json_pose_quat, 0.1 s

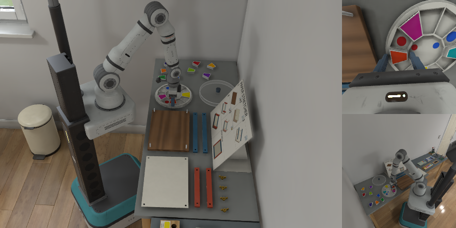R 432 -59 32, 0 0 -100, 60 80 0, 62. Base. Camera -451 -1340 1414, 41 60 -69, 83 -55 1
{"arm": {"position": [0.432, -0.059, 0.032], "rotation": [0.002, 0.313, 0.950, 0.000], "gripper": 0.062}, "base": [0.000, 0.000, 0.000]}

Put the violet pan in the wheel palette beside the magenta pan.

{"arm": {"position": [0.435, -0.057, 0.051], "rotation": [0.002, 0.309, 0.951, 0.000]}}
